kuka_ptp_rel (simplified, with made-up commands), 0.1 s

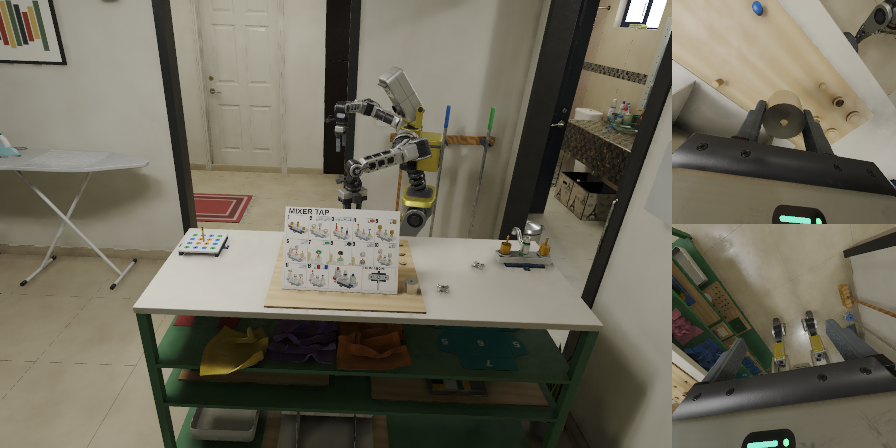R joints 108 13 -86 90 107 -97 79, 404 7 263, 0 0 -100, 0 -100 0, 110. L joints 49 120 -68 87 111 -77 -79, 184 653 165, 0 0 -100, -74 -68 0, 49. Torso joints 443. Base. Camera -164 2242 927, 23 -87 -44, -96 -27 3

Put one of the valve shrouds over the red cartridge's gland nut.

R: PTP_REL {A1 0.06, A2 0.02, A3 0.03, A4 0.17, A5 0.03, A6 0.00, A7 0.15}
L: PTP_REL {A1 0.08, A2 0.11, A3 -0.12, A4 0.04, A5 0.06, A6 0.06, A7 -0.10}
L: GRIP(40.6)
SET_base({forward -1.3, left 0.0, turn_left 0.17})
